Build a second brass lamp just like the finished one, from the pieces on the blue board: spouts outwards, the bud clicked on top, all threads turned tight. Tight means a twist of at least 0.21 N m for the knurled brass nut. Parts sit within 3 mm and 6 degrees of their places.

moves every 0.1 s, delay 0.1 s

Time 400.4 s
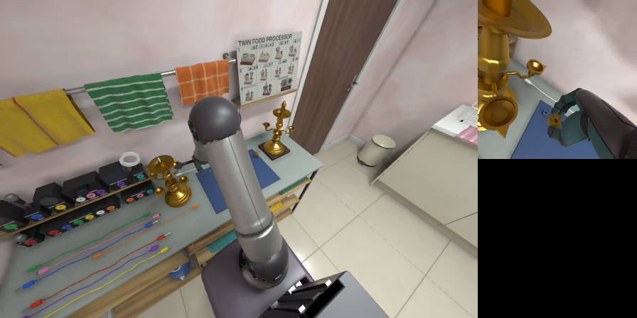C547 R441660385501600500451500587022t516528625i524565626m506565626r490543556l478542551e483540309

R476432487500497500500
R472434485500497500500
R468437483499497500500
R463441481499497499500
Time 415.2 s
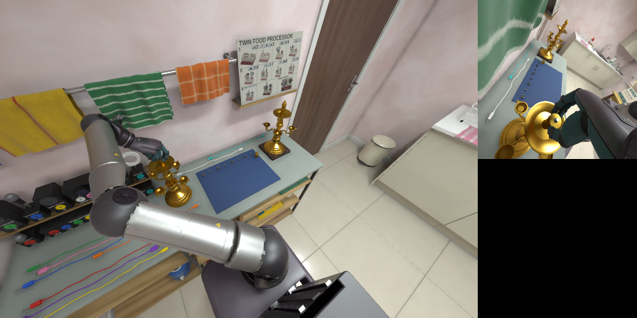C547 R409626368500600501596499529022t516527624i524565625m506565625r490543556l478542551e437577286

Rt500518495m500493498
R503499498499499500500t500509498i499496499m500497499
R503499499499494500500t500499500i500501500m500501500
R503499499499476500500t500498500i500502500m500502500e502490475
R502500499499455501500t499496500i500504500m500505500
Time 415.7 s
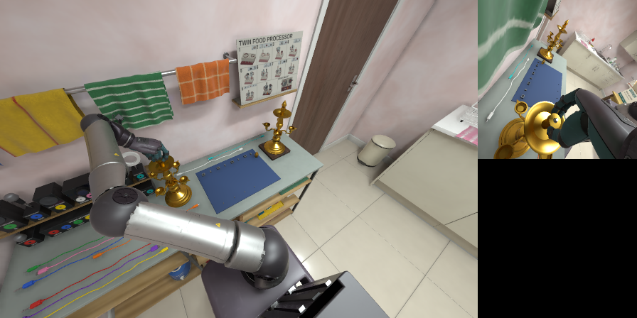C547 R409626368501600501595499531025t517525624i524566626m506565625r490543556l478542551e437577286

R502500499499438500500t499496500i500504500m500505500
R501500500500429500500
R502500500500425500500t499499500i500503500m500502500r500498503l500498503
R501500500500424500500l500499503
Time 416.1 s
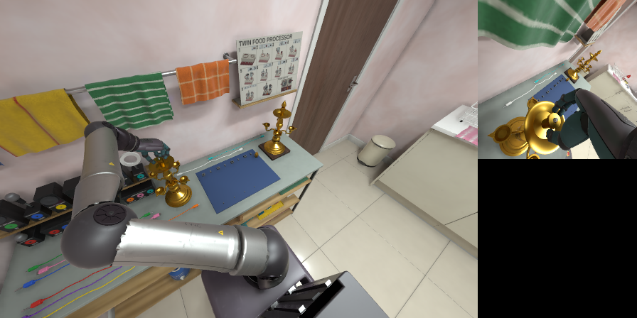C547 R408626369500600499561501580034t516521624i524570626m506570625r490543556l478542551e441568273

R501500499501423500500t499501500r500498507l501498506
R501501498501424500500r500500504l501499503
R501501497501429501500r500500503l501498504
R500499497502435501500r500500502l501499503
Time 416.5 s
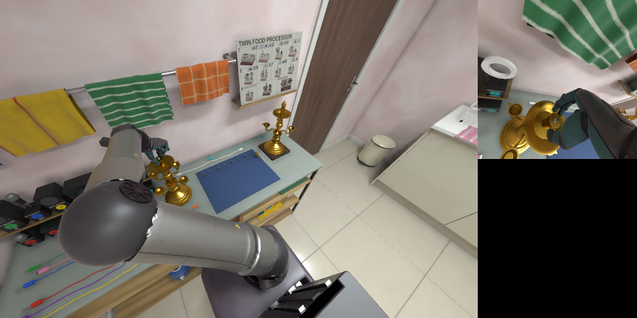C547 R408627369501600498486502599034t515522624i524572626m506571625r490541562l478540556e458549271

R500496498502446502500r500500502
R500494498503463502500r500500502l500500502
R500494499r500500502
hold
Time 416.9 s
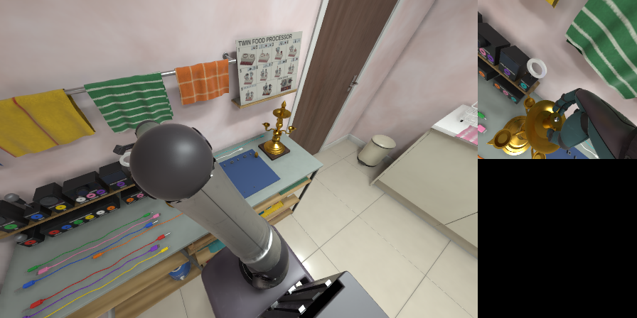C547 R408627368501600499438501578034t515522624i524572626m506571625r490541565l479539559e476537286

Rr500499501
hold
hold
Rt500505500i500494500m500495500
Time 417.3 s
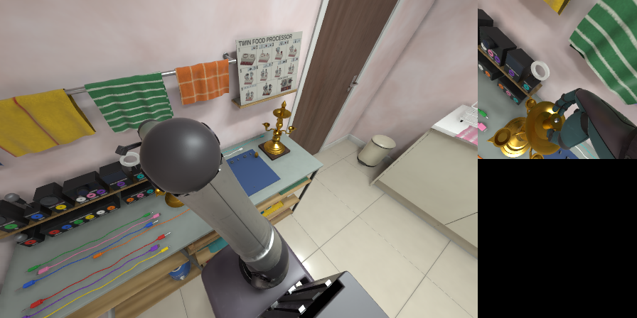C547 R408626369500600500434500575034t515522624i524572626m506571625r490540566l479539560e479536288

hold
Rt500505500i500494500m500495500
Rt500505500i500494500m500495500
Rt500503499i500497499m500498499
Rt500510497i499495498m500495498r500500498l500501498
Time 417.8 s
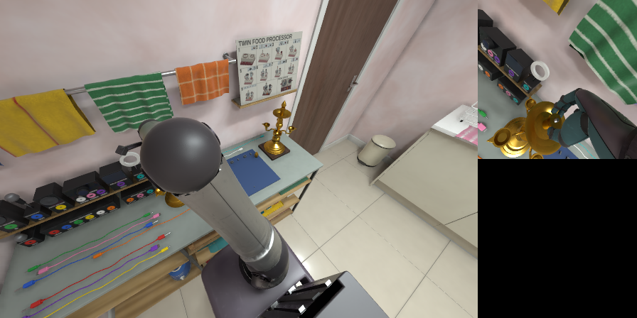C547 R408626369500600500434500575025t515526625i524565626m506566626r490540566l479539560e479536288

Rt501517495i498492497m500493497r500500497l501500497
Rt501519494i498491497m500492496l501501497
R502499499500506500500i498490498m499491497r500500497l501501497
R502500500500521500500r500500497e476510475
R502500500500537500500i499490497l500500498
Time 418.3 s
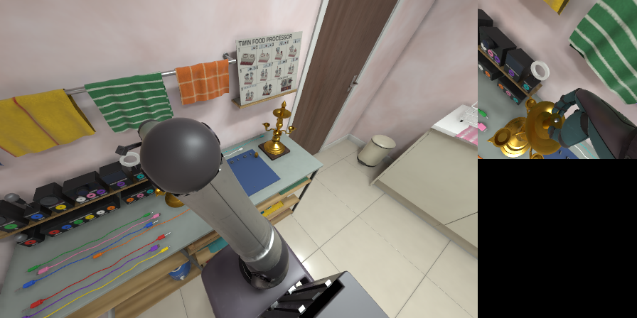C547 R408626368500600500435500576022t515528624i524565625m506566625r490540563l479540556e479536287

R502500500500552499500t501515496i499491497m500492497r500500497l500500498
R503499500500563499500t502517495m500492497l500500498
R503498500501570499500t502518495i498491497m500491497r500501497l500501498
R503498499502574499500l500501498
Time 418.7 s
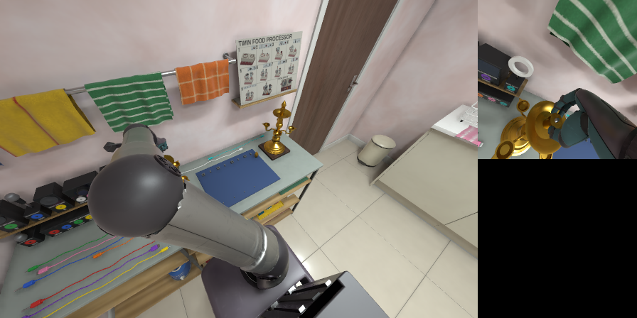C547 R408626369500600498474502597022t515528624i524565625m506565625r490540559l479540553e464544275

R503498499502576499500
R503498499502577499500m500492497r500501499l500501499
R503498499501576499500
R503499498500576499500e467556560
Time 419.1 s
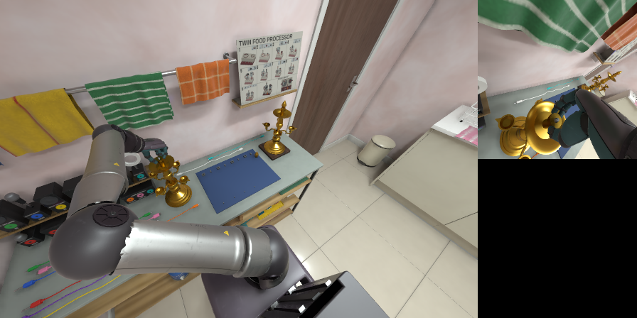C547 R408626369500600499550501587022t516528624i524565625m506565625r490541557l478541552e445563270

R504499498500562499500r499501499
R504499498500540499500
R504499498499520499500
hold
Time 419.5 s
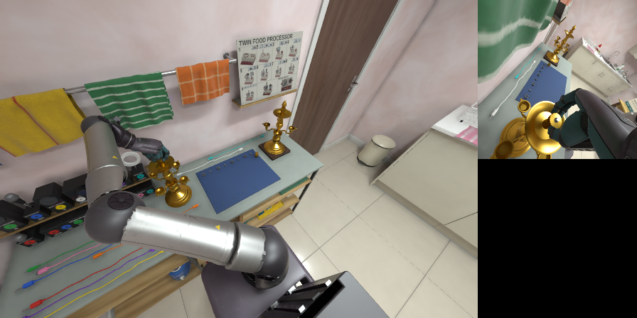C547 R409626368500600501594500535022t516528624i524565625m506565625r490542556l478542551e437577284

hold
hold
Rt499518495r500501499
R503498499500498501500t499509498i499496499m500497499
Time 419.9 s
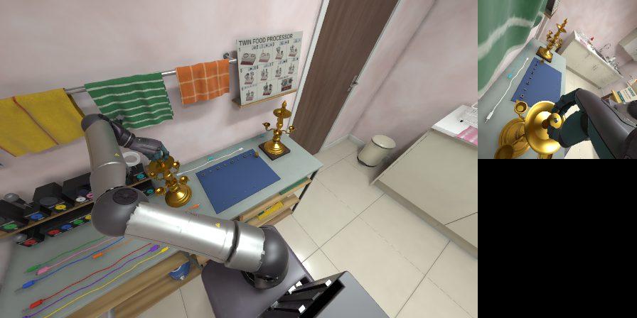C547 R409626368501600500596499528022t517527624i524565625m506564625r490542556l478542551e437578287

R503498499500493501500t500499500i500501500m500501500r500499500
R503499499500475501500t500498500i500503500m500503500r500499500
R502499499499455500500t500496500i500504500m500505500
R501499499499438500500t499497500i500504500
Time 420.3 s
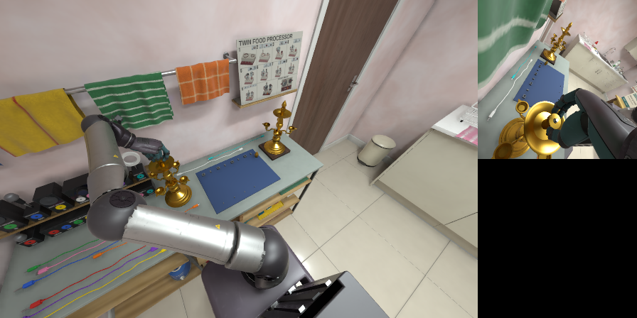C547 R409626368500600500592500539027t517524625i524567625m506566625r490542556l478542551e437577285

R501499500500429500500i500503500m500503500e530453447
R501500500500425500500t499499500i500502500m500502500r500499504l500500502
R501500500501424500500r500499503l501498505
R501500499501423500500t499500500r500499507l500499503
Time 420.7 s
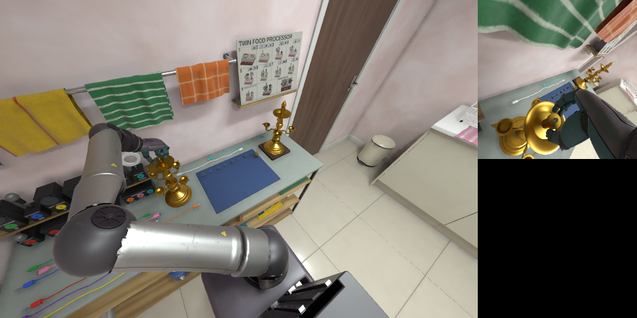C547 R408626369500600499535501594034t516522625i524571625m506571625r490541559l478541553e448560268

R501501498501424500500l501498505
R501500497501429501500r500500503
R500499497502435502500r500500502
R499496498502446502500r500500502l500500502
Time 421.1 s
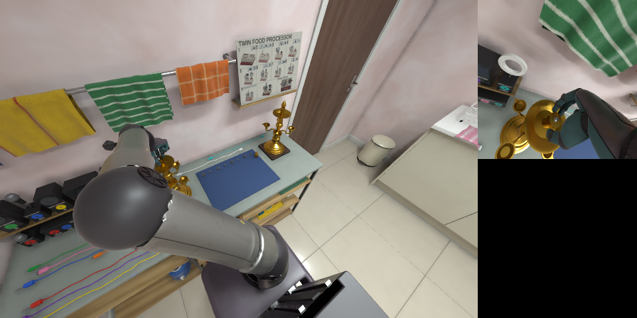C547 R409627369502600497469503595034t516522625i524571625m506571625r490540563l479539558e463545274

R499494498503463502500r500500502
Rl500500501
Rr500500501
hold
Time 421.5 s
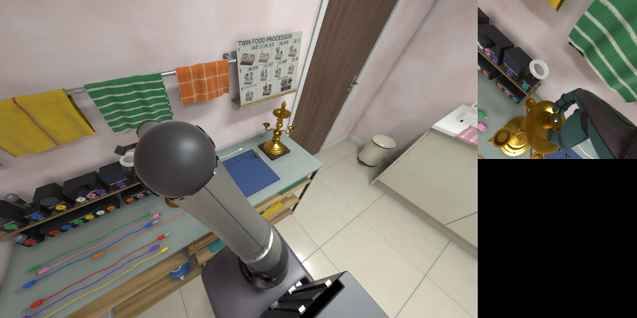C547 R408626368501600500436501576034t516522625i524571625m506571625r490540565l478539559e477537286

hold
R502499500500499501500
hold
hold
